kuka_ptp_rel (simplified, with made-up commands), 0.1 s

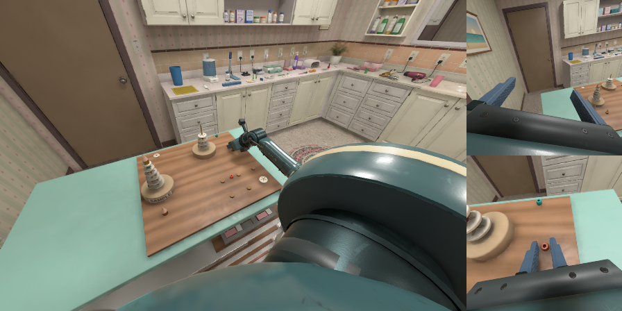R joints 11 42 5 86 -136 50 -5, 569 -492 889, 78 -4 -63, -5 -100 1, 23. L joints -3 58 69 136 -84 72 -14, 338 367 1315, 93 -35 -7, -35 -86 -38, 110. Torso joints 424. Base. Head -43 40. Camera 91 -58 1362, 56 -52 -64, -68 -73 0

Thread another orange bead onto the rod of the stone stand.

R: GRIP(19.9)
